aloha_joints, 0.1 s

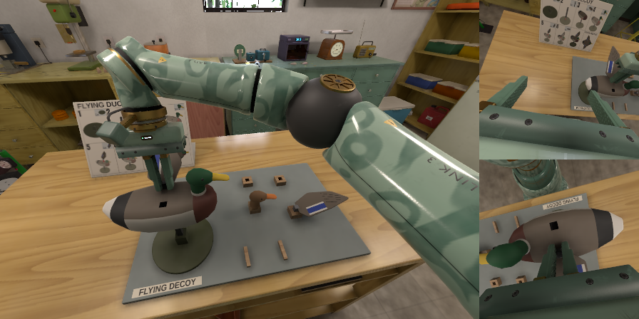R joints 114 -11 -88 59 -109 126 -153, 458 103 216, -26 0 -96, -2 100 0, 12. L joints 72 118 -16 135 -87 86 5, 350 369 377, 66 -9 -75, -8 -100 4, 110. Torso joints 243. Base. Head -9 40. Camera 191 -14 487, 76 -12 -64, -16 -99 0
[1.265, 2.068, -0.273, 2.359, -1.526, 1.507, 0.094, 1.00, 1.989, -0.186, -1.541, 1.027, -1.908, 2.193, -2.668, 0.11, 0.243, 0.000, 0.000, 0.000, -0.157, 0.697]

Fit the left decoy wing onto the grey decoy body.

[1.262, 2.067, -0.272, 2.357, -1.527, 1.507, 0.093, 1.00, 1.975, -0.181, -1.537, 1.041, -1.912, 2.177, -2.653, 0.00, 0.242, 0.000, 0.000, 0.000, -0.154, 0.698]
